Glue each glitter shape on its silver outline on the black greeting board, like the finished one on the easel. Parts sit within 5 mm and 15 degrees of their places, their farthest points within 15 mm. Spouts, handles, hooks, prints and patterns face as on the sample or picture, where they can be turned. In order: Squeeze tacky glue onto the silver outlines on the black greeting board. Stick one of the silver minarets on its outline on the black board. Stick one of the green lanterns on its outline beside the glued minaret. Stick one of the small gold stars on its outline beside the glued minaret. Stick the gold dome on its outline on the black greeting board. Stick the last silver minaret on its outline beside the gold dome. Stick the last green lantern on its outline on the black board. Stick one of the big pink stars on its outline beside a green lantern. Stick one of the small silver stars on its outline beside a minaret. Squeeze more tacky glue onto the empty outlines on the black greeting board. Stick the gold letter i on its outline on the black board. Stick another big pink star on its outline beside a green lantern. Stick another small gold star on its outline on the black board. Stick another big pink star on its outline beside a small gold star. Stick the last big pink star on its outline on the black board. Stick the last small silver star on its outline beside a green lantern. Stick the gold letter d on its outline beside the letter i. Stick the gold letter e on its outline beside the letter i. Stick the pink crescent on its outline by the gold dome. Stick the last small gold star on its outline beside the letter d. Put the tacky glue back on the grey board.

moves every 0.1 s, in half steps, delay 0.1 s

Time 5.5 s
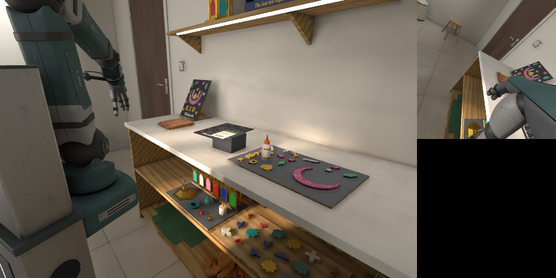C519 R408547482499600500495500600096t515488623i521606624m504606625e419468369

hold
R500496500
R500482500e500484500
R500466500e500466500
R500456500e500458500
R500452500e501460497
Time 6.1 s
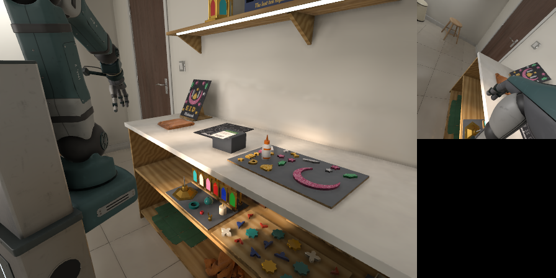C519 R408542482499600500495500600096t515488623i521606624m504606625e419465369

R500454500e501460497
R500458500e500460500
R500460500e500460500
R500462500e500460500
R500462500e500460500
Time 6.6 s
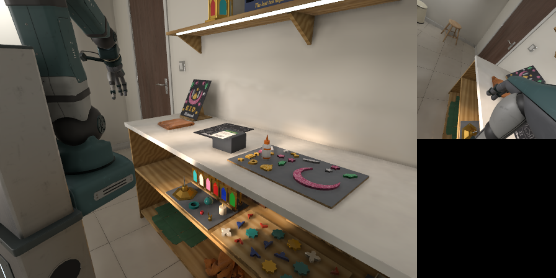C519 R408529482499600500495500600096t515488623i521606624m504606625e419454369

R500466500e501460502
R500474500e500460504
hold
hold
hold
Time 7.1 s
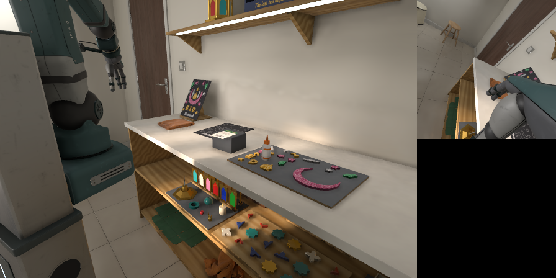C519 R408523482499600500495500600096t515488623i521606624m504606625e419444370

hold
hold
R508478502496502500500t500506501i500494501m500493500
R519464505488508500500t500512501i500488501m500488500
R538488510475516501500i500486501m500488500
R556520516463522504500t500511500i500489500m500488500
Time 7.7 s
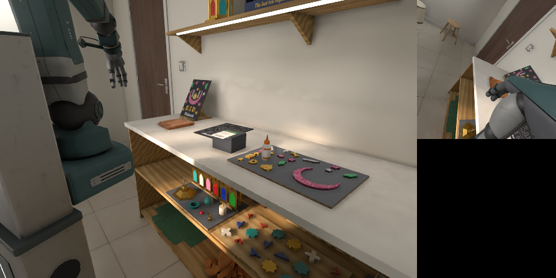C519 R409519483499600496497504600091t515493624i521599626m504600625e418444370

R564540522456524505500t500510501i500495501m500497500
R571546521456526505500t500505500i500497500m500496500
R575550516459526506500t500513500i500493500m500496500
R580552513462530506500t501524498i500484499m500491499
R587554506467536508500t500502500i500499500m500498500
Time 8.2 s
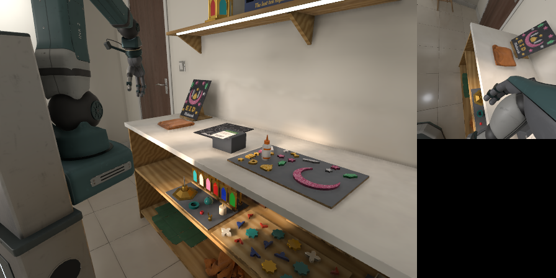C519 R426529486489591460519542589066t515507625i521587626m504590625e419443396

R595554495476540507500t500490500i500506500m500502500
R596550482490544503500
R596544473503548501500m500502500
R587536467511548496500
R582530463518546494500
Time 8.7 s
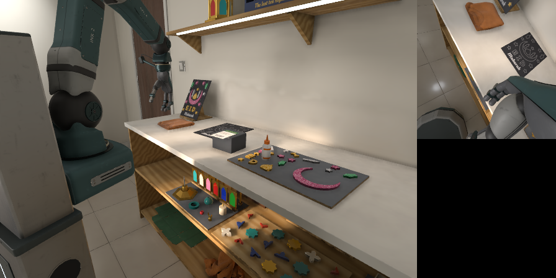C519 R450542484466582454547558567067t515506625i521588626m504589625e427447411

R578524458523544491500
R573522459526544489500
R572520457525544487500
R576520455525542487500
R577522454527542486500
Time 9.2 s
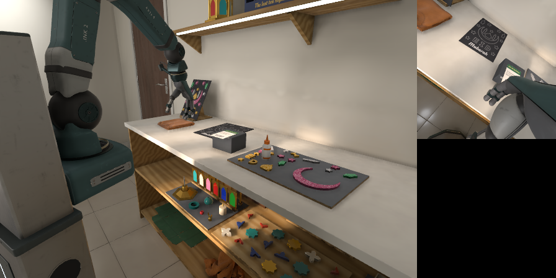C519 R470550475459590487576542549069t515505625i521588626m504589625e428445402

R578524451527542486500
R580524450527542486500
R581526449525544487500
R583528448525544487500
R583530448526542485500
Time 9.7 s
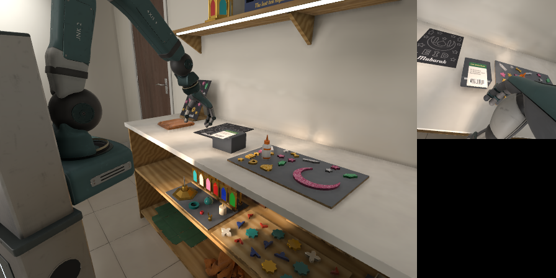C519 R491557464471593523595524521069t515505625i521588626m504589625e430444397

R581530449527540484500
R576530452527540484500
R575528453529540483500
R573530454531538482500
R571530455533536481500
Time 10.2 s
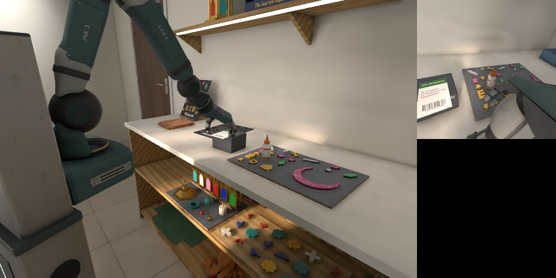C519 R513565453498585552599510487069t515505625i521588626m504589625e441447400

R570530458533534478500
R570530458535532477500
R570530458537532476500
R572532461538530475500
R575532465538526475500
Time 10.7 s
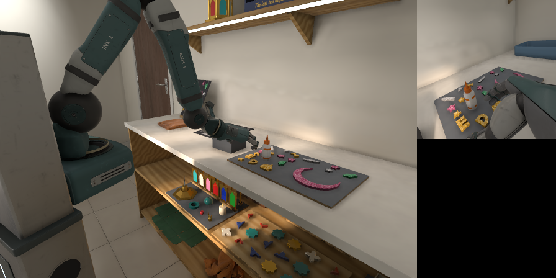C519 R533573443531563572591502459069t515505625i521588626m504589625e464459405

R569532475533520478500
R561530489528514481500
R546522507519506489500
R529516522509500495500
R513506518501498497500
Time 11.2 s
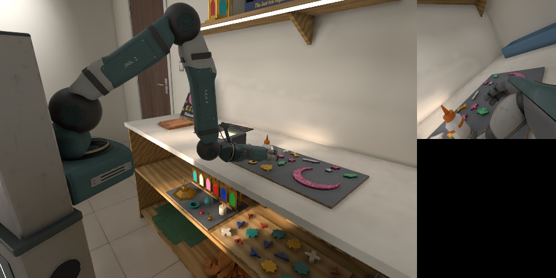C519 R551581440551534579584501445069t515505625i521588626m504589625e484479408

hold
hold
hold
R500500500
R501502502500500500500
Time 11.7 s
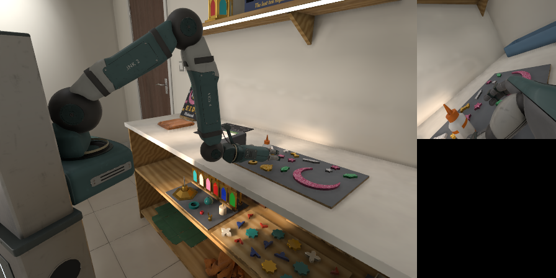C519 R553582442551533580584500446069t515505625i521588626m504589625e485481409

R504504514500498500500
R509506527500496500500
R513510534500494500500
R514512538500494500500
R516514539500494500500
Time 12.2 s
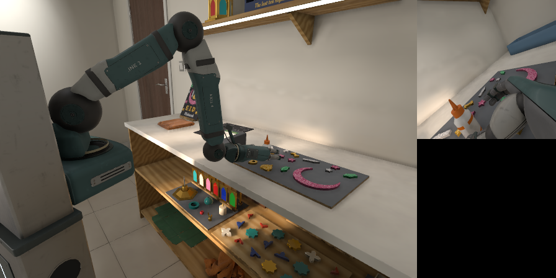C519 R555583447548533581586500449069t515505625i521588626m504589625e485483412

R518514538500494500500
R517514536
R519512535500496500500
R515510529500496500500
R510508520
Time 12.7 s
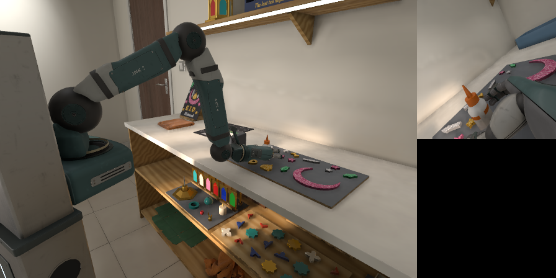C519 R559587458544533583588500453069t515505625i521588626m504589625e487488416

R506504510
R502502503
hold
hold
Rt500505500i500497500m500495500
hold
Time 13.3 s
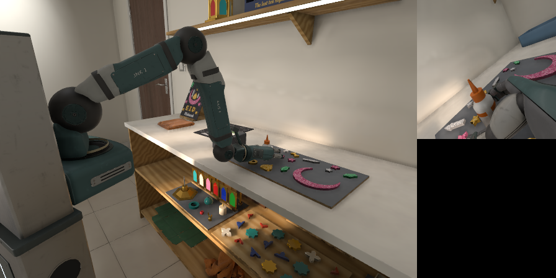C519 R561588461543533584589500454069t515505625i521588626m504589625e487490418

Ri500497500m500495500
Rt500504500i500496500m500495500
Rt500504500m500495500
Rt500504500i500496500m500495500
Rt500504500i500496500m500495500
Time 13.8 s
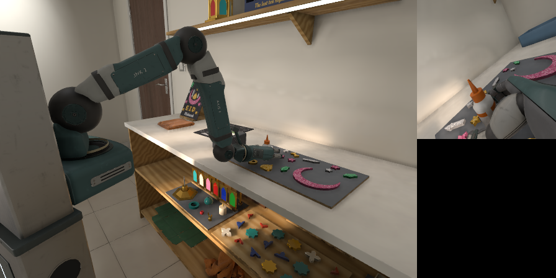C519 R561588461543533584589500454056t515511625i521583626m504581625e487490418

Rt500504500i500496500m500495500
Rt500504500i500495500m500495500
Rt500504500i500495500m500495500
Rt500504500i500494500m500495500
Rt500504500i500494500m500495500
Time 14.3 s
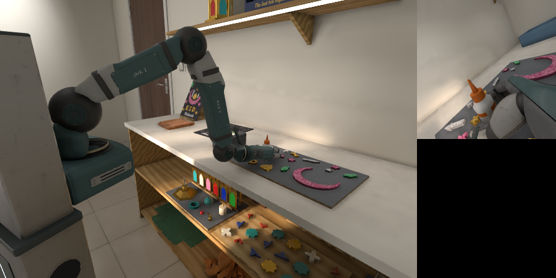C519 R561588461543533584589500454044t516516625i521577626m504574625e487490418

Rt499504500i500494500m500495500
Rt499505500i500493500m500495500
Rt500505500i500493500m500495500
Rt500505500i500493500m500495500
Rt500505500i500493500m500495500
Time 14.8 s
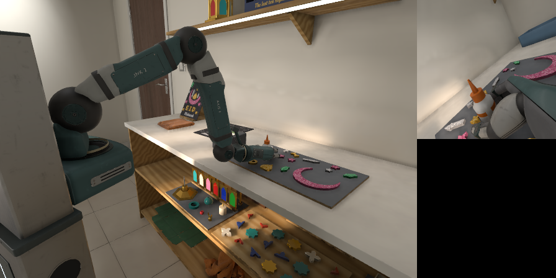C519 R561588461543533584589500454029t515523625i521567626m504566625e487490418

Rt500505500i500493500m500495500
Rt500506500i500493500m500495500
Rt500506500i500493500m500495500
Rt500503500m500495500
Rt500500499i500498499m500495500
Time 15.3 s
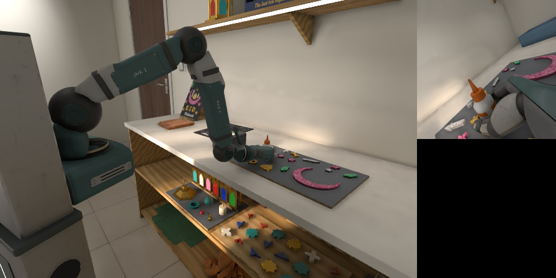C519 R561588461543533584589500454015t515529625i521559626m504559625e487490418

Rt500506498i500493497m500499499
Rt501513497i499491497m500499499
Rt502518496i499489497m500498498
Rt502517496i499490497m500496498
Rt502515496i499488496
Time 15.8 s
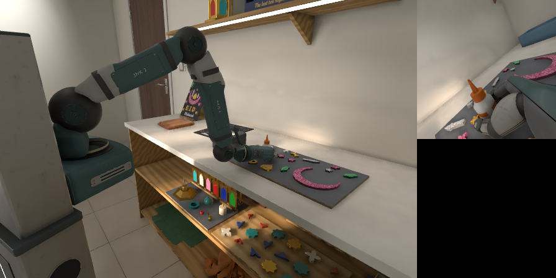C519 R561588461543533584589500454011t515531624i521557626m504557625e487490418

hold
hold
R500472500
R500444500
R499442498
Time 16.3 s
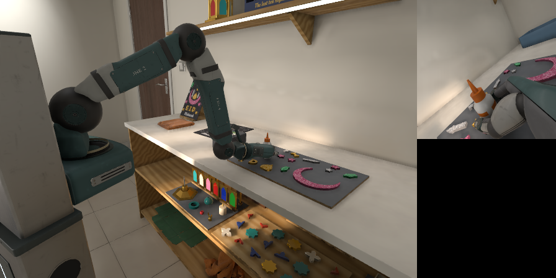C519 R561584461543533584589500454009t514532624i521557626m504556625e486488417

R500456500
R501476502
R498490501
hold
R500500500500500500500
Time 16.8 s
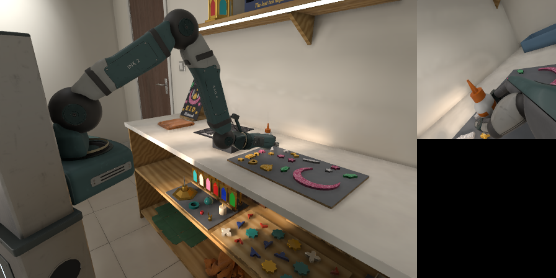C519 R561576460543533584589500454009t514532624i521557626m504556625e482480415

B499500499
B491500489
B479501472
B468501456
R499496494 B464501453
R500500500 B470501460
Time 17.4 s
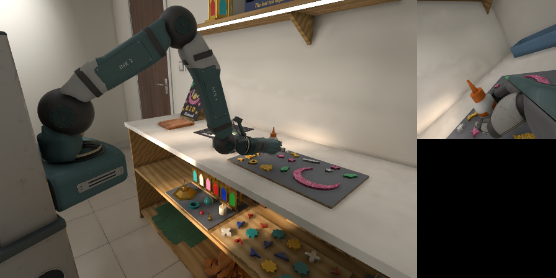C519 R562576442549533580585500447009t514532624i521557626m504556625e480480403

B483500476
B500500490
R501502506 B516500487
B530500473
R503502501 B542499459
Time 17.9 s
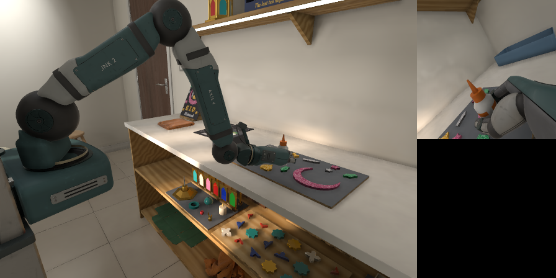C519 R565576422557533575580500440009t514532624i521557626m504556625e480480391

R503502498 B551498448
B557497442
B559497442
B557497444
B552498449
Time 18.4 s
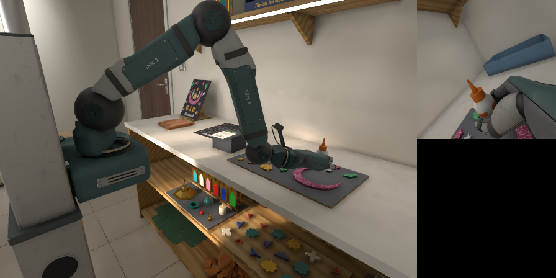C519 R594576408570533563567500425009t514532624i521557626m504556625e504480394

B543498458
B530499470
B516499484
R496496500
Rt503513496i499487495
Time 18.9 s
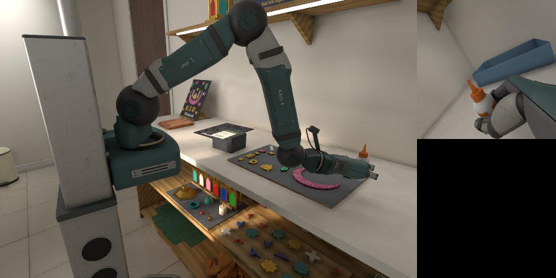C519 R614577395578533552556500417009t514532624i521557626m504556625e522480394

hold
hold
hold
hold
B500500499
B500500490
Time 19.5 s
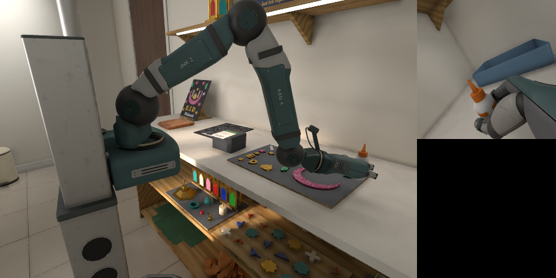C519 R613576396578533553556500417008t515532623i520555625m504555625e522480394

B500500474
R501500497 B500500456
R501500497 B500500444
R499500498 B500500438
B500500439
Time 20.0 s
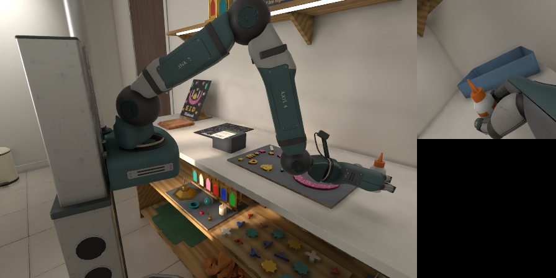C519 R612576375584533543545500411008t515532623i520555625m504555625e522480384

B500500446
B500500458
B500500475
R501498502 B497500492
B489500501
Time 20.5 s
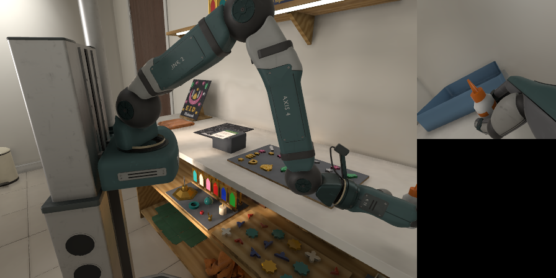C519 R606576344590533527529500404008t515532623i520555625m504555625e519480370

R498498501 B476500502
B462500500
B451500499
B444500499
B441500499
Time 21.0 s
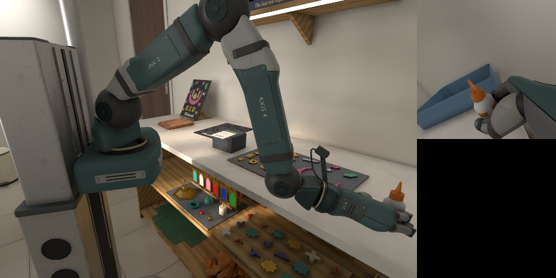C519 R592576342590533528529500404008t515532623i520555625m504555625e504480367

B441500500
B445500500
B452500500
B461500500
B474500500
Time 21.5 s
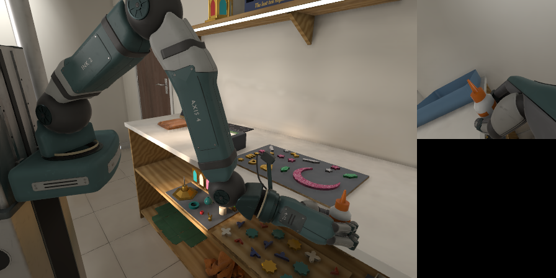C519 R561576335590533528529500404008t515532623i520555625m504555625e474480360

B488500501
B503500507
B516500520
R504502502 B528501537
B539502552
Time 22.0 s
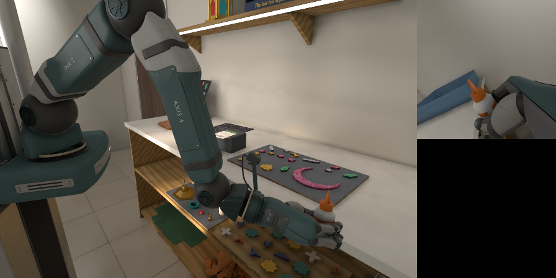C519 R558576337590533529531500405008t515532623i520555625m504555625e470480361

R502502503 B547503561
B552503567
B555504570
B555504569
B552504564
